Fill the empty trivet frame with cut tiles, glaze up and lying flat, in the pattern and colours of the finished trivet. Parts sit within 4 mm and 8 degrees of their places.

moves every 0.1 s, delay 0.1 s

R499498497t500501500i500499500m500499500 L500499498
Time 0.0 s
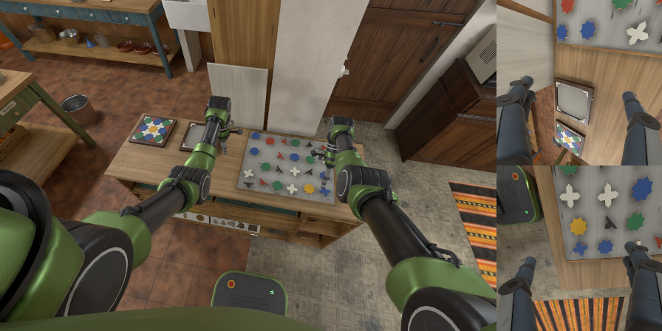C558 R587706370500600500518500598126t500425646i512574647m488574647e573620307 L478696412509588547484548414126t500575645i512426647m488426647e460633316 E510558

Rt500509500i500491500m500491500 L499499498
R500498498t500512500i500488500m500488500 L498499498
R502497499501502499500t500511500i500489500m500489500 L493501498501499500500
R505496501502504498500t500510499i500490499m500490499 L487502496501498500500
R509494504504508496500t500511500i500489500m500489500 L476505493500496500500
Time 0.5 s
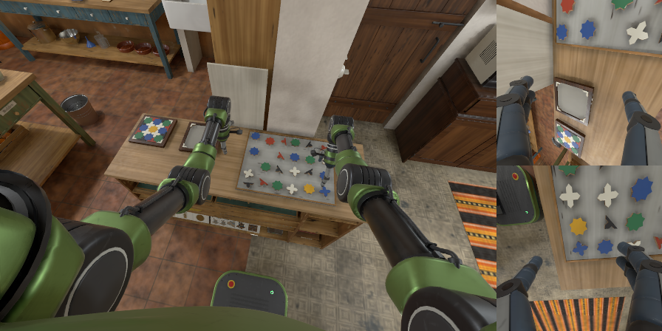C558 R587706370500600500518500598108t500436646i512562647m488562647e573620307 L477696412508588547484548414126t500575645i512426647m488426647e460634315 E510558

R513492508505511494500t500511500i500489500m500489500 L465508490500494500500
R518489512507516493500t500512500i500488500m500488500 L450512486500491500500
R524487515508521491500t500511500i500489500m500489500 L438515480500488500500
R530483517509526490500t500511500i500489500m500489500 L426517473499486500500
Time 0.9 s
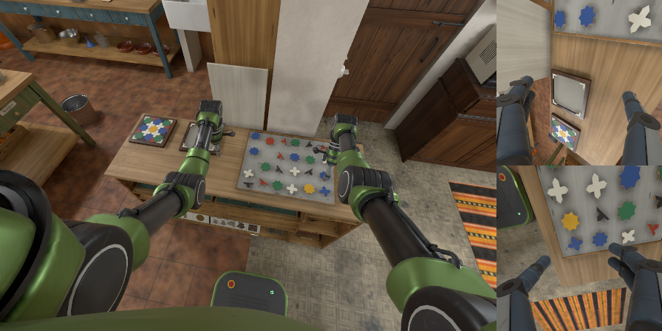C558 R591704373506600505529494595082t500449646i512549647m488549647e574621306 L467699410506588548490548413126t500575645i512426647m488426647e455637312 E510558

R534480517510530489500t500511500i500488500m500488500 L419519465499484500500
R536476517511533489500t500512500i500488500m500488500 L415520457499483500500
R537475515511535490500t500512500i500488500m500488500 L416519450500482500500
R537473513511537491500t500512500i500488500m500488500 L419517444500482500500
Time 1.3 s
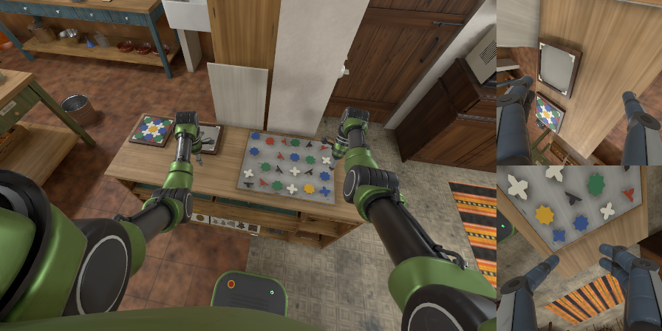C558 R600698376521597511555479581055t500463646i512535647m488535647e576620302 L438705395497588547506547412126t500575645i512426647m488426647e444644297 E510558

R537473511510537492500t500512500i500488500m500488500 L424516439499482501500
R535472508510538494500t500507498i500495499m500495499 L429515435499482501500
R533472505509538496500t500504500i500496500m500496500 L435513432499482501500
R532472503509539497500t500506499i500495499m500495499 L442511429499481500500
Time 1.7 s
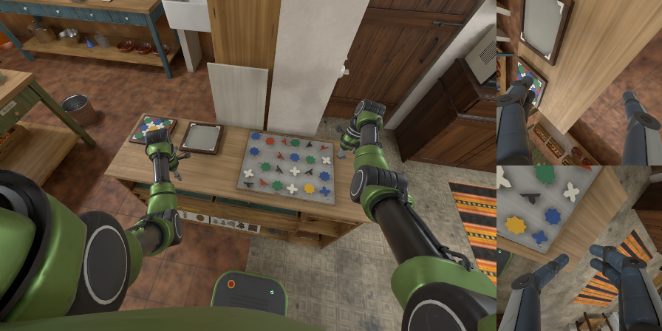C558 R613690381535593510581465548028t500477646i512523647m488523647e581619302 L412711376488588545524547415126t500575645i512426647m488426647e438651282 E510558

R529472502509539498500t500512496i500490497m500490497 L448509426499481500500
R527472500509539500500t500503499i500497499m500497499 L454507424499481500500
R524472499509538502500t500497501i500502501m500502501 L460505422499482500500
R522472499509538504500i500504502m500504502 L467503421499482500500
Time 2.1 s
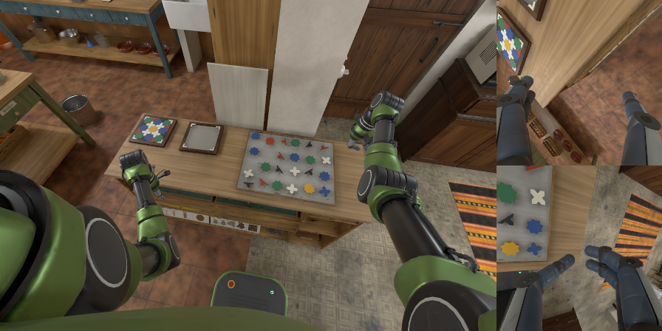C558 R623681382540592502592460504013t500485643i512516645m488516645e585619301 L393714352479589541542546422126t500575645i512426647m488426647e438656266 E510558

R519472499508538505500 L473502421499482500500
R517471499508538507500 L479500421499481500500
R515471499508537509500 L485498422499481500500
R513471499509537510500 L491496424499481500500
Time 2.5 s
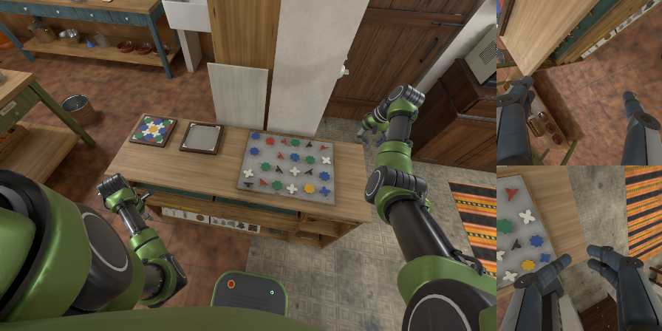C558 R629671383534594494586467461022t500480645i512519647m488519647e589618300 L383715326472589535557545432126t500575645i512426647m488426647e445658252 E510558

R511470500509536511500 L497494426499482500500
R508471501508533512500 L502493431499483500500
R506472501507530513500 L505492438499484500500
R504475502507526512500 L507492448499486500500
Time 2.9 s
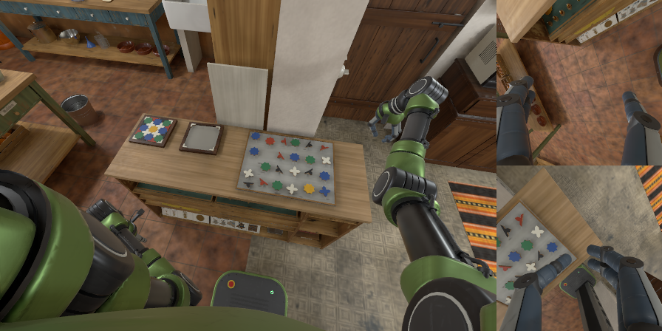C558 R636662386519598492564482425022t500480645i512519647m488519647e595617302 L383714307466590529570545444126t500575645i512426647m488426647e457658248 E510558

R503478502506522511500 L508493457499488500500
R501483502505516508500 L507494467499491500500
R500487501504512506500 L505495476499493500500
R500491500502507504500 L503497485
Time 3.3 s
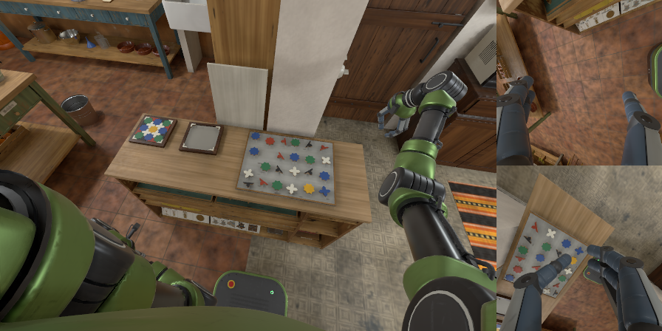C558 R637655387504600496543495410022t500480645i512519647m488519647e598616301 L385711292462590523577544454126t500575645i512426647m488426647e467656244 E510558

R500495499501504502500 L501498491
hold
R499498499
hold
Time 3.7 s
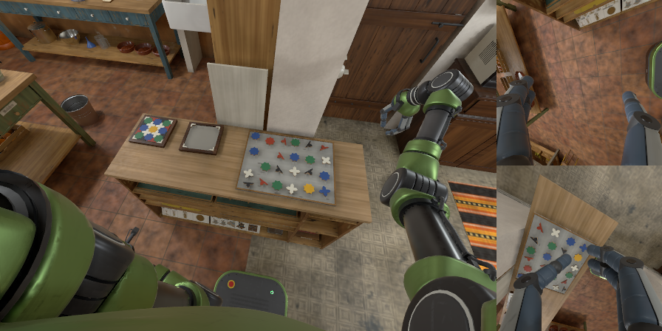C558 R637653388501600498537498407022t500480645i512519647m488519647e599616301 L386710288462590521579544457126t500575645i512426647m488426647e469655243 E510558

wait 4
R498498498 L499500498
hold
hold
hold
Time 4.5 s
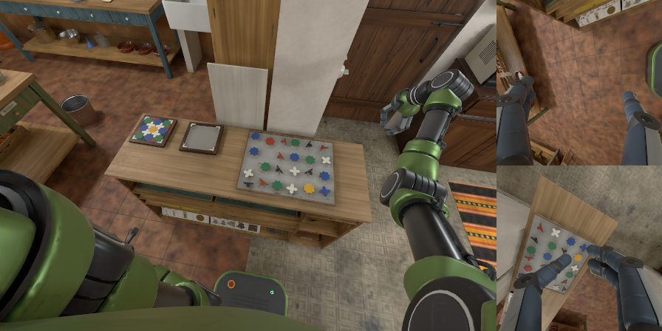C558 R637652387501600498537498407022t500480645i512519647m488519647e598617300 L386710288462590521579544457126t500575645i512426647m488426647e469655243 E510558

R499499498
B503502500
B511508500
B521517499
L497502503 B531525499
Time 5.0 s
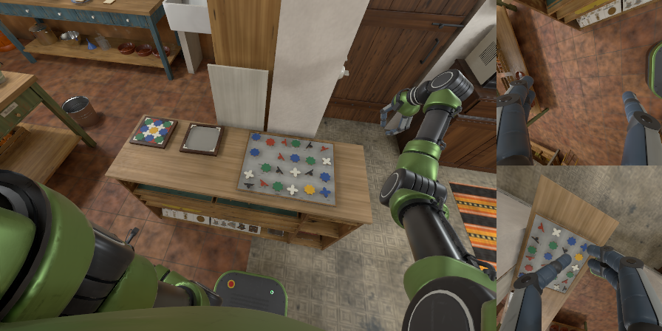C558 R636652389501600498537498407022t500480645i512519647m488519647e598617302 L385710290461590521579544457126t500575645i512426647m488426647e468655245 E510558

B540531499
B546535499
B549538499
B549539499
